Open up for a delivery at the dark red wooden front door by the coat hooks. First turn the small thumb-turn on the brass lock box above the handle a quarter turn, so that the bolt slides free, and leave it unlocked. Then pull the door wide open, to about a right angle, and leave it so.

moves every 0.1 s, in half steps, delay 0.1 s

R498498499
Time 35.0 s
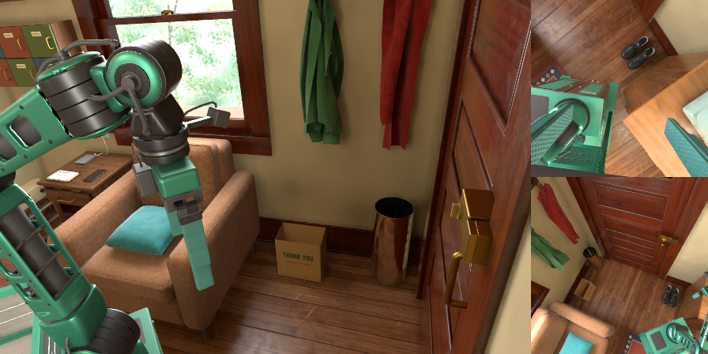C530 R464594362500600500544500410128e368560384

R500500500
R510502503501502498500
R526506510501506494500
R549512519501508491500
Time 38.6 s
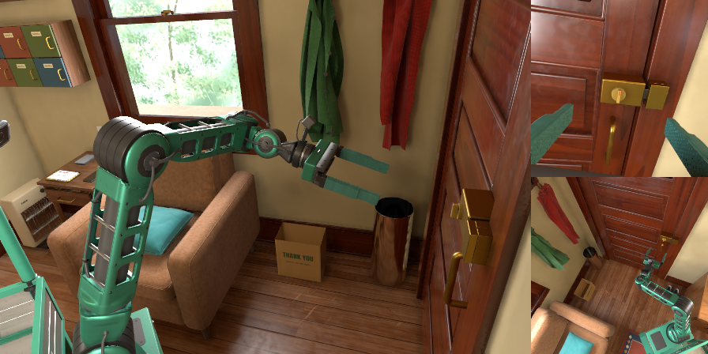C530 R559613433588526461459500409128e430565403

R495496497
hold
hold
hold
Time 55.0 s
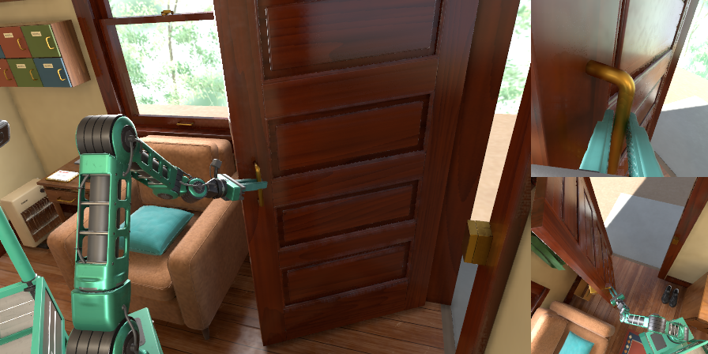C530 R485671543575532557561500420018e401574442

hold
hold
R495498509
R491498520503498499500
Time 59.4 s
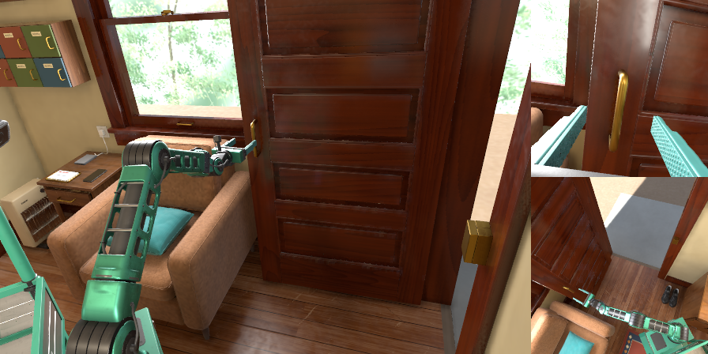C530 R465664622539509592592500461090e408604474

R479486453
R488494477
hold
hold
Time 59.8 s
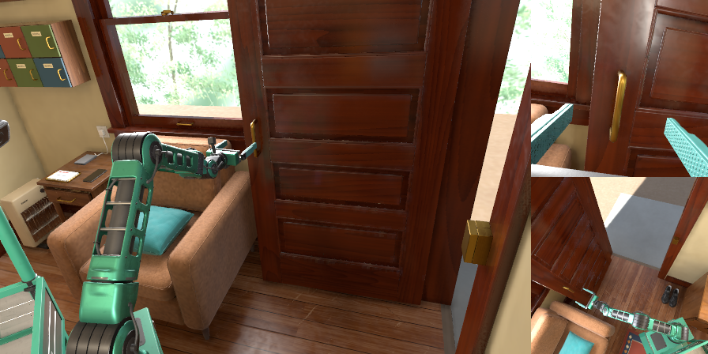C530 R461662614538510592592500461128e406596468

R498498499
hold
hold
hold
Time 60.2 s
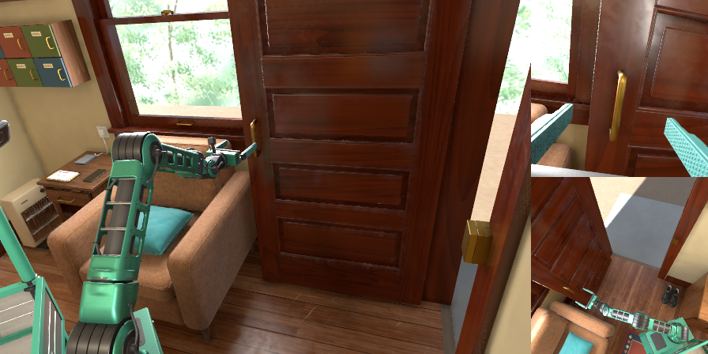C530 R461663614538510592592500461128e406596468

hold
hold
hold
hold
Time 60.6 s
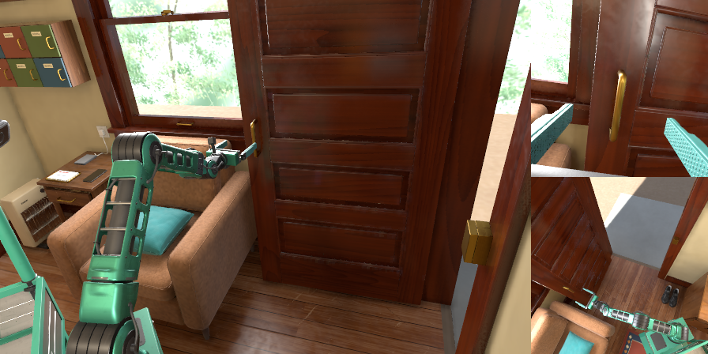C530 R461663614538510592592500461128e406596468

hold
hold
hold
hold
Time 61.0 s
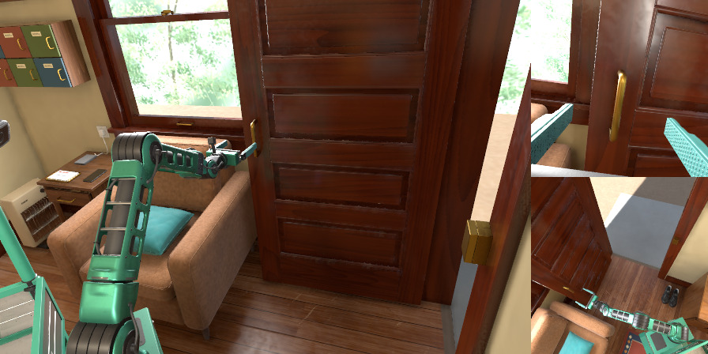C530 R461663614538510592592500461128e406596468

hold
hold
hold
hold
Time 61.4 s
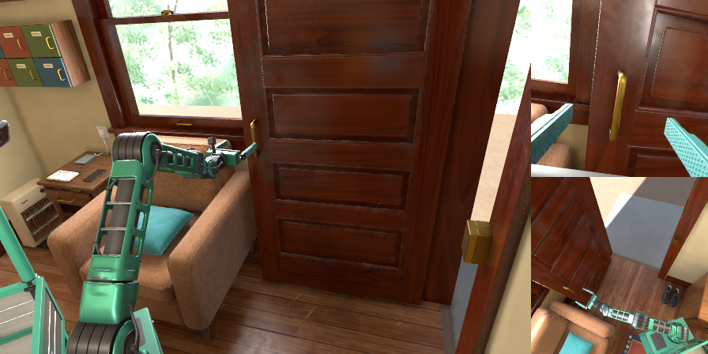C530 R461663614538510592592500461128e406596468

done
